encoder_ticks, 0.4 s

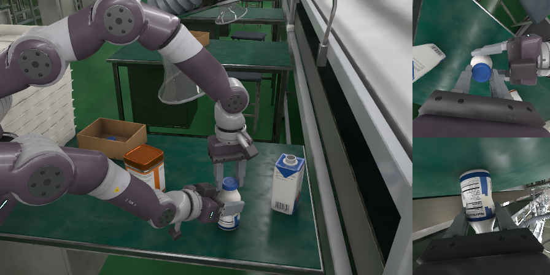R joints -49 81 18 41 0 -28 1, 535 351 76, 61 70 -38, -75 66 1, 57. L joints 19 58 -5 82 -1 43 95, 533 351 132, 0 1 -100, -92 -40 -1, 42. Torso joints 800. Camera 591 -374 653, -14 87 -48, 99 15 0
1495,2965,2254,2514,2045,1735,2059,57,2259,2712,1994,2986,2040,2543,3131,42,800

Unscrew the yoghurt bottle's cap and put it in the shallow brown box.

1493,2971,2249,2509,2051,1738,2047,53,2260,2710,2005,2970,2045,2561,3685,37,800
